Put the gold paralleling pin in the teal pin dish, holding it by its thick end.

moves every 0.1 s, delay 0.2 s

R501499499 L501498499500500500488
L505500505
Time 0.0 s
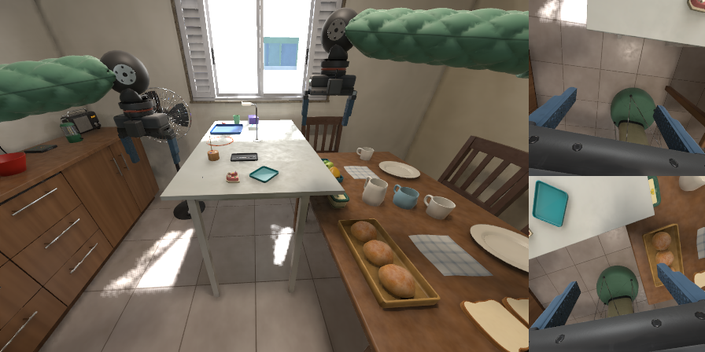C531 R545540383500600500600500496110e647503311 L422561363500600500600500496110e322527289

L512503514500500500476
L520506525
R502499499 L526509533500500500488
L529511539e529489540
L530513540501500500488
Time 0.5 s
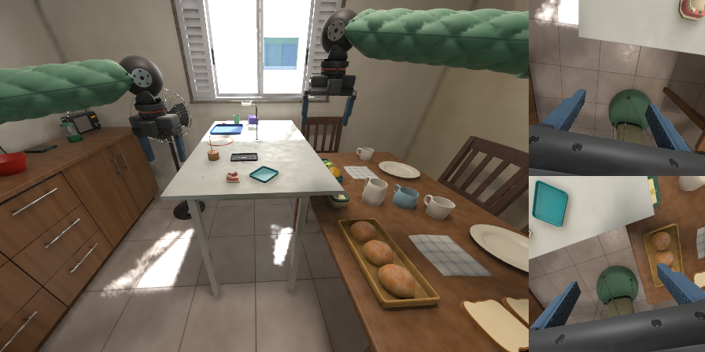C531 R545540383500600500600500496110e647503311 L430564373500600499600500496074e328525299

L530514539
L530516539501500500488
R500498498 L530517541e536499541
L530519540501500500488e536500538
L529521539e537504538
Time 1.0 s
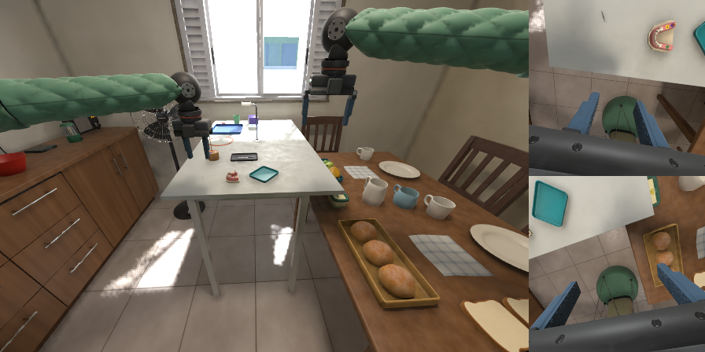C531 R545540383500600500600500496110e647503311 L444572393500600499600500496050e341522315

L528522537501500500489e536508536
L527524536e537511535
L526527535501500500497e536515533
L522528530e533516529
L518526524e528515524
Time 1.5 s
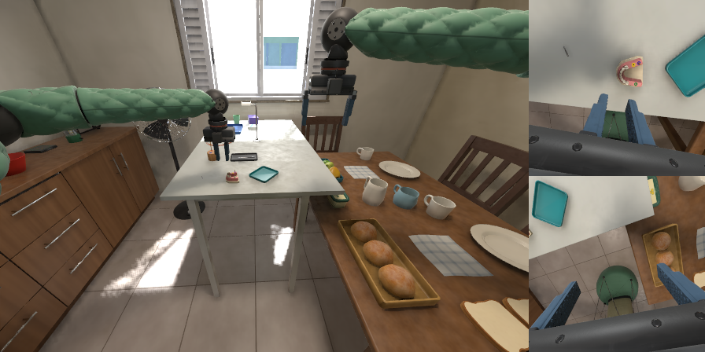C531 R544540383500600500600500496110e647503311 L460587416500600499600500496024e362525335

L513520517e521513518
L507513510
L503506504
hold
L500499499
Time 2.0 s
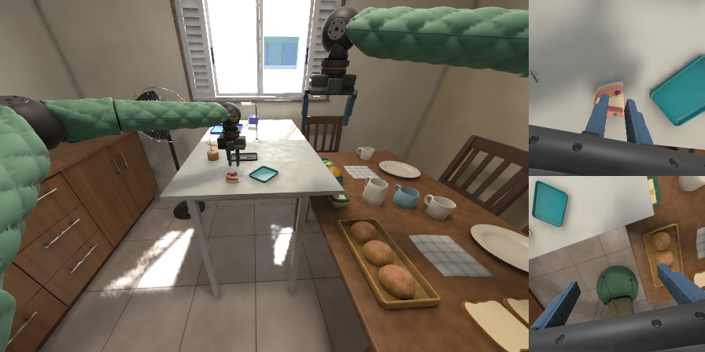C531 R544540382500600500600500496110e647503310 L466597424500600500600500496024e370529342

R500499499
hold
hold
hold
L499497498
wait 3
L499505500500500500492
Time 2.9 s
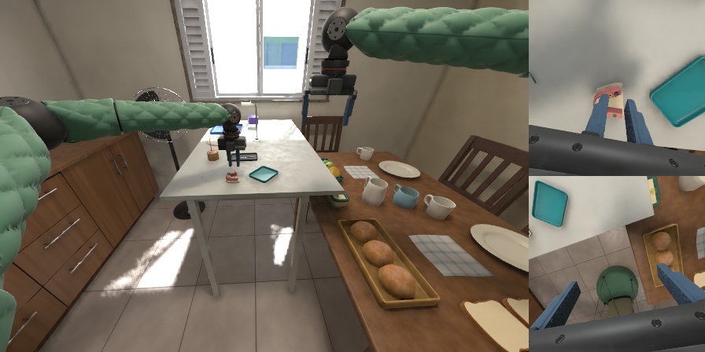C531 R544540382500600500600500496110e647503310 L466597424500600500600500496024e369529342

L499511501
L499514501
L500511500500500499500
L500507499
L500503499
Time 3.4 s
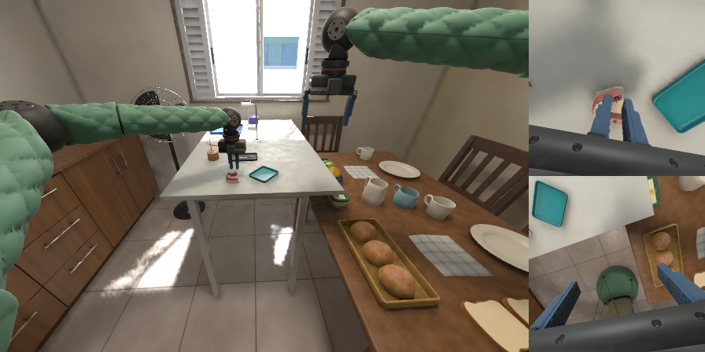C531 R545540383500600500600500496110e647503310 L466602425500600500600500496016e369532343

hold
L500499499
L500499499500500500484
hold
hold
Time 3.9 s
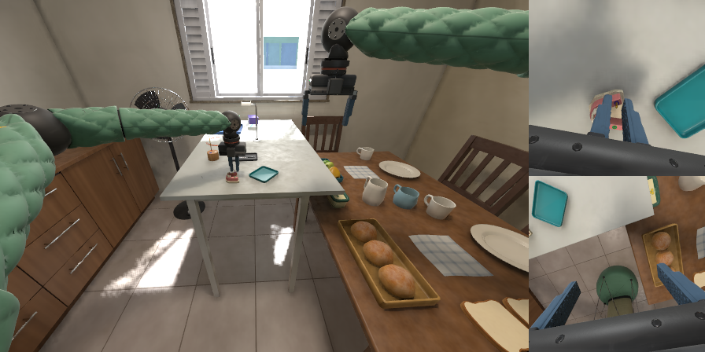C531 R545540382500600500600500496110e647503310 L466604425500600500600500496016e369533343

hold
L500496499
L500494499
L500490499e507496503
L500487499e507496503
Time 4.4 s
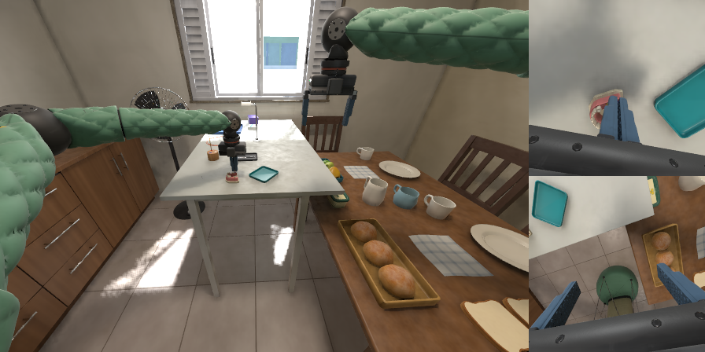C531 R545540382500600500600500496110e647503310 L466603425500600500600500496002e369533343

L500484499
L499485499
L500488499
hold
hold
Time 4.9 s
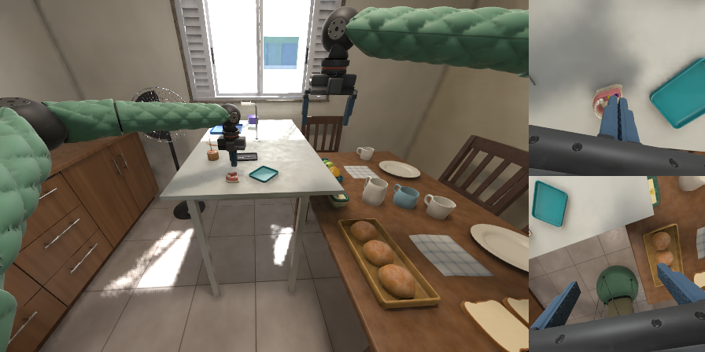C531 R545540382500600500600500496110e647503310 L466597425501600500600499496002e369529342

L499499499
hold
L505497499503500500500
L515496501508500500500
L527496502512500500500
L536496502514500500500e520495510
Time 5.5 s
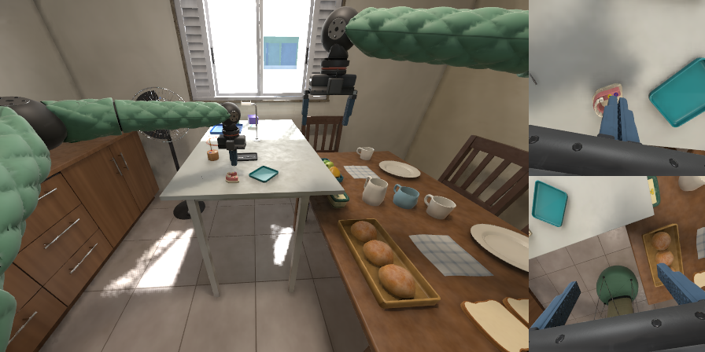C531 R545540382500600500600500496110e647503310 L467596425501600501600500496002e370529342

L543498503516500499500e525493512
L548501503518500499500e528496514
L546507503518500499500e529500515
L539514503517500499500
L526517502514500499500
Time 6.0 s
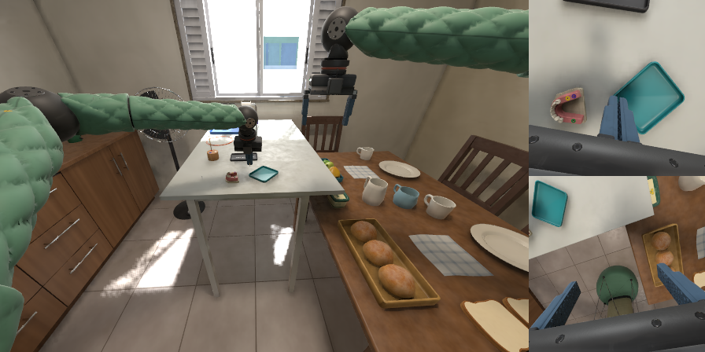C531 R544540383500600500600500496110e647503310 L486596427501596527600500496002e378524346

L515519501512501499500
L505515501508501499500
L500509499504500500500
L499504499
hold
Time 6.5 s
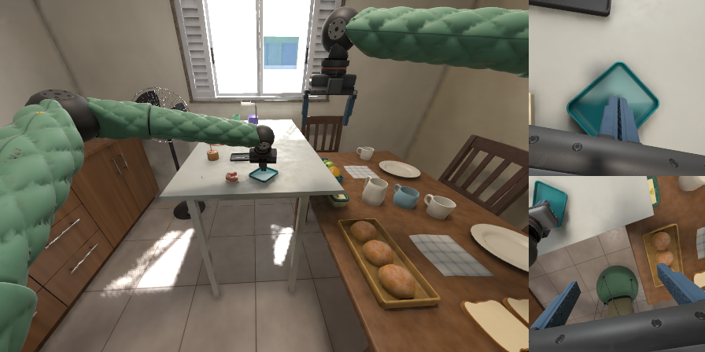C531 R544540382500600500600500496110e647503310 L499605428502587550600500495002e385527350

hold
hold
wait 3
L498498499
hold
hold
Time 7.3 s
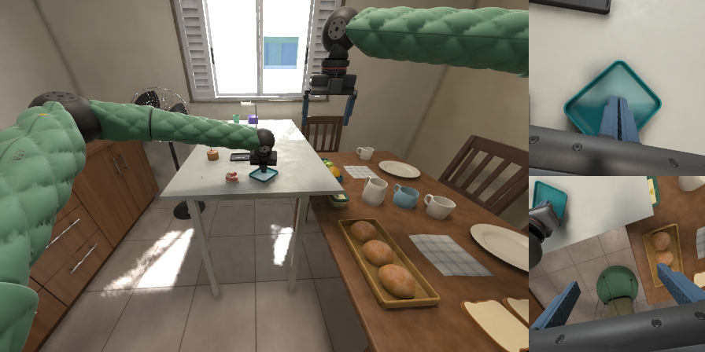C531 R545540382500600500600500496110e647503310 L499606428502586550600501496002e386527350

hold
L499498499500500500514
hold
hold
hold
L499495499
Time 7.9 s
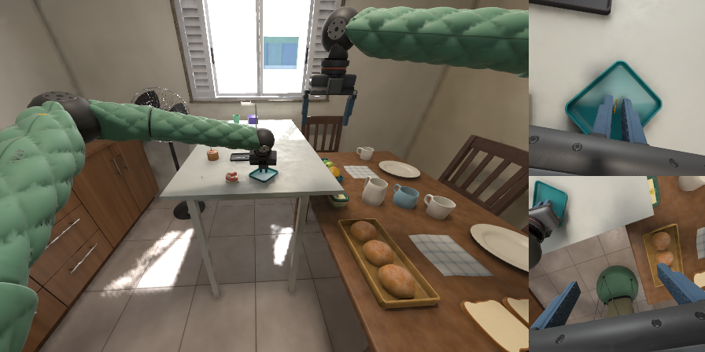C531 R544540383500600500600500496110e647503310 L499606428502586550600501496016e385527350

L499487498e504497501
L499477496e503492499
L499468493e501489497
L499463491e499487495
L499460488e500486495
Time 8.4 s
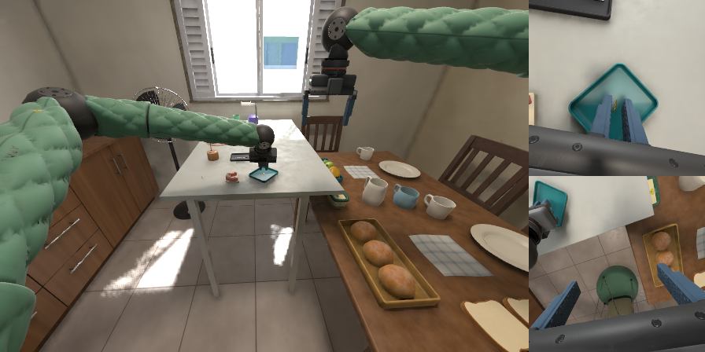C531 R544540382500600500600500496110e647503310 L499601428502586550600501496016e385524349

L499466488e500489496
L498473489e500492497
L498483493e501497499
hold
hold
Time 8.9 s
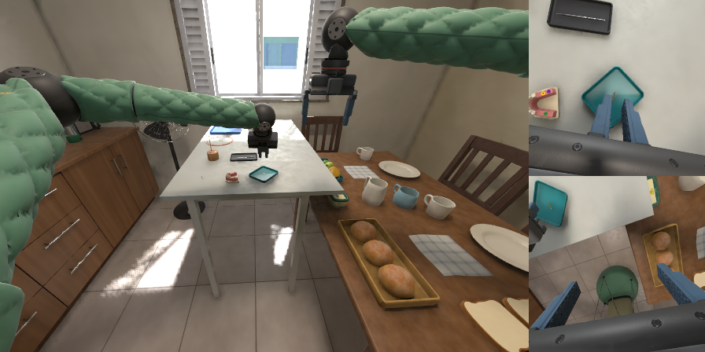C531 R544540383500600500600500496110e647503311 L498583422502586550600501496016e382515344

hold
hold
L499498498
hold
L500498498
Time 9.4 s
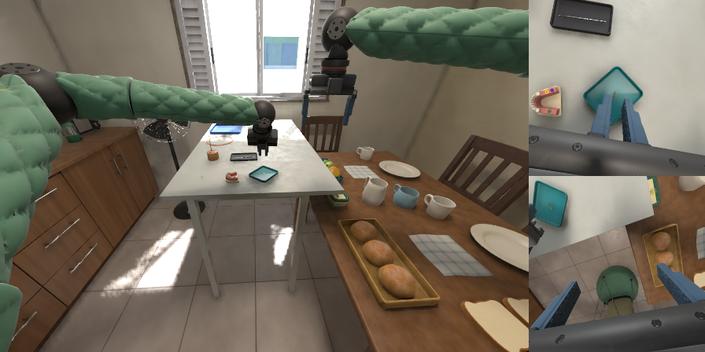C531 R544540383500600500600500496110e647503310 L498582422502586550600501496016e383515344

hold
hold
hold
hold
hold
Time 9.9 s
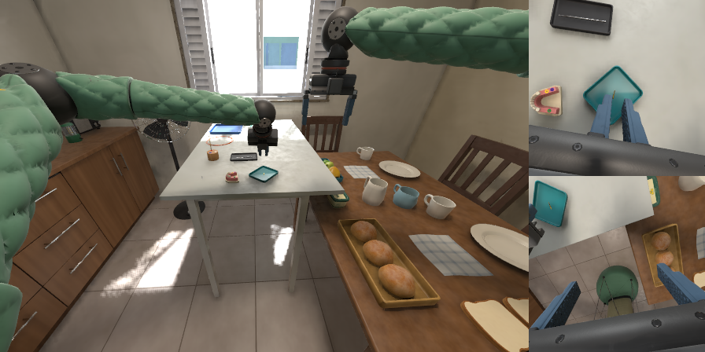C531 R544540383500600500600500496110e647503310 L499582422502586550600501496016e383514344

hold
hold
hold
hold
hold
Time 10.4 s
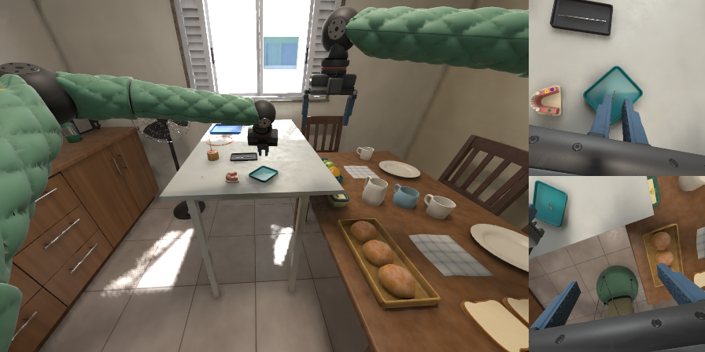C531 R544540383500600500600500496110e647503310 L499582422502586550600501496016e383514344

done
